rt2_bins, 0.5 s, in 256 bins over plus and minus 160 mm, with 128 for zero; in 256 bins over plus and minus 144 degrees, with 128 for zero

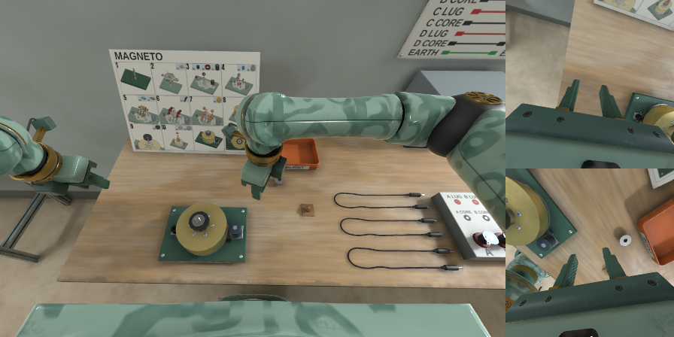R 387 -21 112, 0 -1 -100, 92 -40 0, 47. L 387 379 120, 26 0 -96, 0 -100 0, 38. Base. Head 0 55. Camera 140 0 538, 57 0 -82, 0 -100 0

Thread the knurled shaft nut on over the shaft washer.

0 143 116 116 128 128 120 147 128 128 128 128 128 128 167 128 128 128 128 128
